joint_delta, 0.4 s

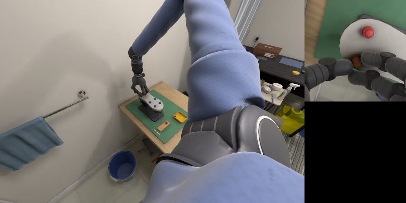R joints -52 132 9 100 -37 16 -59, 691 -604 164, 0 0 -100, -98 -18 0, 1, tips 0 -15 159, 15 17 161, -15 0 156. Torso joints 829. Base. Head -50 44. Camera 110 -71 848, 46 -55 -70, -76 -65 0

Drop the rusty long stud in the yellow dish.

R504504489503511502449499t500508495i500489495m500500499 B500500500
